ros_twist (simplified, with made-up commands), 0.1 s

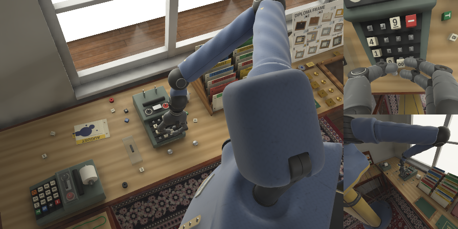R 418 -459 81, 5 5 -100, -76 -65 -7, 7, tips 0 -18 159, 15 16 161, -15 8 159. Base. Camera 140 209 1357, 21 -50 -84, -90 -44 3

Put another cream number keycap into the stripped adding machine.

twist: {linear: {x: 0.002, y: 0.001, z: -0.025}, angular: {x: 0.00, y: 0.00, z: 0.00}}
gripper: {position: 0.000}
thumb: {thumb_x: 0.000, thumb_y: 0.000, thumb_z: 0.000}
index: {index_x: 0.000, index_y: 0.000, index_z: 0.000}
middle: {middle_x: 0.000, middle_y: 0.000, middle_z: 0.000}
cmd_vel: {linear: {x: 0.000, y: 0.000}, angular: {z: 0.00}}
